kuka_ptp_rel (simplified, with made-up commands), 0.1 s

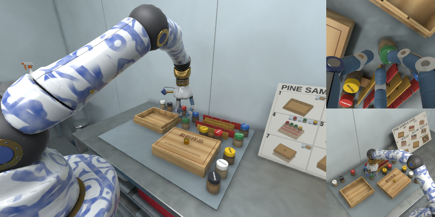R joints 14 56 35 68 -33 63 22, 653 50 954, 4 0 -100, 100 2 4, 23, tips 0 -20 147, 17 10 147, -17 10 147. Torso joints 590. Base. Camera 69 -336 1282, 69 61 -39, 65 -76 -5

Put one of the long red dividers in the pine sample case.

PTP_REL {A1 0.89, A2 1.64, A3 -0.32, A4 -3.64, A5 0.07, A6 1.18, A7 -2.98}
GRIP(23.4)
